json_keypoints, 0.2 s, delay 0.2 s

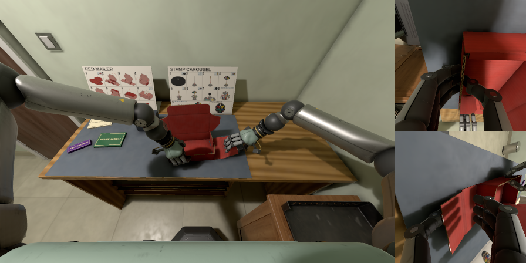R 517 -177 48, -6 64 -77, -5 77 64, 50, tips 0 -35 145, 23 33 146, 0 33 146, -23 33 147. L 462 63 50, 5 -34 -94, 100 5 4, 0, tips 0 10 144, 23 -6 146, 0 -5 147, -23 -5 146. Base. Head 0 48. Camera 134 -1 611, 67 0 -75, 0 -100 0
{"right": {"points": [524.0, -253.4, 140.3, 518.8, -203.8, 25.7, 515.5, -150.2, 70.3], "thumb": [0.0, -34.7, 145.1], "index": [23.0, 32.9, 146.4], "middle": [0.0, 32.8, 146.4], "ring": [-23.0, 32.9, 146.8]}, "left": {"points": [455.2, 104.4, 162.8, 471.7, 63.8, 50.7, 451.8, 62.8, 49.9], "thumb": [0.0, 10.0, 144.4], "index": [23.0, -6.4, 145.6], "middle": [0.0, -5.1, 146.6], "ring": [-23.0, -4.9, 146.0]}, "base": [0.0, 0.0, 0.000], "head": [0.000, 0.838]}

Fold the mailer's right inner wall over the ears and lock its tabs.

{"right": {"points": [525.7, -239.2, 192.6, 521.6, -191.6, 77.1, 517.8, -137.1, 121.0], "thumb": [0.0, -34.9, 144.1], "index": [23.0, 33.4, 146.3], "middle": [0.0, 33.3, 146.3], "ring": [-23.0, 32.6, 147.0]}, "left": {"points": [455.4, 105.2, 160.9, 471.5, 64.7, 48.6, 451.5, 63.8, 47.9], "thumb": [0.0, -6.2, 136.1], "index": [23.0, -1.2, 143.5], "middle": [0.0, 6.8, 140.8], "ring": [-23.0, 2.1, 143.0]}, "base": [0.0, -0.1, 0.000]}
